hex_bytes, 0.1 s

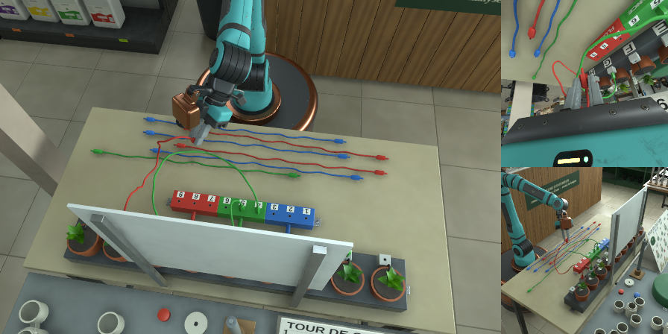R -162 843 557, -45 79 -42, 67 -1 -74, 15. Camera 1023, -2 87 48, 100 2 0

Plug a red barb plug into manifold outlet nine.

76A8759277996FA792FFF
